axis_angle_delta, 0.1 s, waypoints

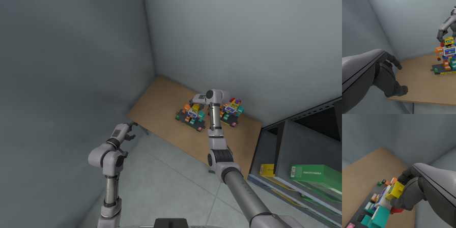R 593 -173 256, 0 1 -100, 50 86 1, 39, tips 15 17 124, 23 71 125, 5 71 125, -12 43 56, -28 40 50. L 403 215 331, 31 -29 -91, -94 7 -34, 32, tips 15 -14 124, 23 -78 126, 5 -43 74, -11 -40 66, -27 -38 59. Base. Head 0 66. Camera 219 0 980, 41 0 -91, 0 -100 0

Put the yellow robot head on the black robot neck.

right position: 0.1 -0.1 -0.4; rotation: 0.14 0.70 0.70 1.3; gripper: 2.4; thumb: 0.1 1.5 -0.2; index: 0.0 -0.6 -0.1; middle: 0.0 -0.8 -0.2; ring: 0.0 0.0 0.0; little: 0.0 0.0 0.0
left position: 0.0 0.0 0.0; rotation: -0.67 0.70 0.26 0.6; gripper: 3.2; thumb: 0.0 -0.1 0.0; index: 0.0 0.1 0.0; middle: 0.0 0.0 0.0; ring: 0.0 0.0 0.0; little: 0.0 0.0 0.0
base: 0.0 0.0 0.0
